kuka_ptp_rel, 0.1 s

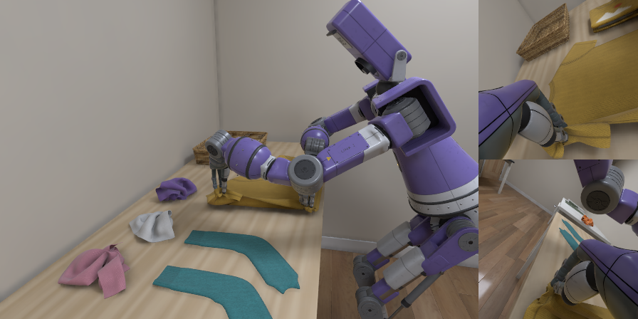R joints 87 31 -90 124 50 -42 11, 321 109 839, 2 24 -97, 8 97 24, 0, tips 15 51 120, 20 57 126, 3 55 125, -13 50 122. L joints 85 24 -34 64 70 -82 -47, 631 145 880, -1 1 -100, -41 91 2, 0, tips 16 -38 125, 21 -51 126, 8 -52 126, -12 -47 122. Torso joints 396. Base. Camera 268 1154 1333, 27 -91 -30, -96 -28 -3

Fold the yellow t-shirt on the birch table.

R: PTP_REL {A1 -0.77, A2 1.49, A3 0.07, A4 0.42, A5 -0.05, A6 2.52, A7 -1.06}
L: PTP_REL {A1 1.06, A2 -1.09, A3 -0.56, A4 -0.76, A5 -0.04, A6 -0.78, A7 -0.39}
